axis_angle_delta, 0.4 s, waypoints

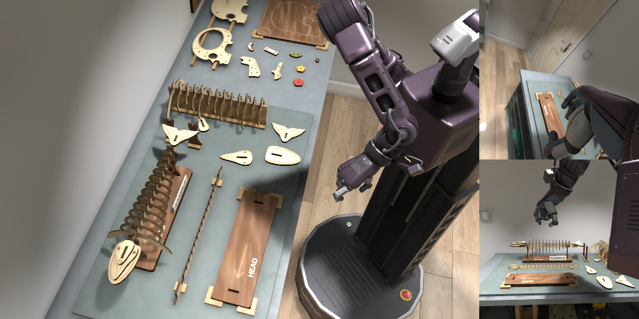R 331 55 356, 1 3 -100, 100 -8 1, 28, tips 13 11 90, 13 67 92, 5 37 63, -8 34 55, -18 33 50. Base. Camera 840 412 1289, -29 -50 -81, -87 50 0

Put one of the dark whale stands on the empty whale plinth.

position: 3.4 -10.3 -2.6; rotation: 0.25 -0.06 -0.97 7.0; gripper: 2.9; thumb: 0.0 0.0 0.0; index: 0.0 0.0 0.0; middle: 0.0 0.0 0.0; ring: 0.0 0.1 0.0; little: 0.0 0.0 0.0
base: 0.0 0.0 0.0
